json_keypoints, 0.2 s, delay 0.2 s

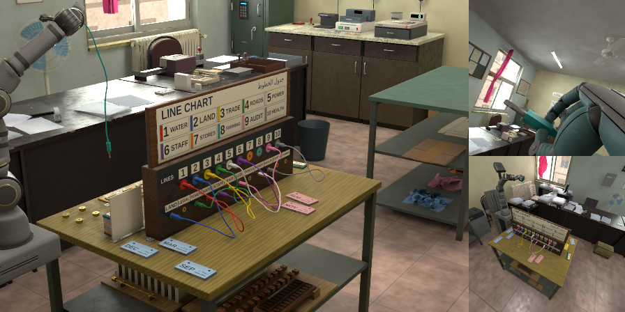R 452 91 695, 45 71 -54, 70 9 71, 2, tips 15 28 90, 15 49 91, 6 37 53. Base. Camera -898 -1591 942, 75 58 -32, 61 -79 -1
{"arm": {"points": [398.0, 5.4, 759.5, 444.5, 89.7, 687.1, 459.9, 91.7, 702.6], "thumb": [15.4, 28.4, 89.7], "index": [15.3, 48.5, 91.2], "middle": [5.6, 37.4, 53.1]}, "base": [0.0, 0.0, 0.000]}

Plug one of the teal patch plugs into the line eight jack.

{"arm": {"points": [398.0, 5.4, 759.6, 445.2, 89.8, 687.9, 459.2, 91.5, 702.0], "thumb": [19.0, 52.7, 71.8], "index": [21.4, 24.4, 71.6], "middle": [5.6, 36.9, 53.4]}}
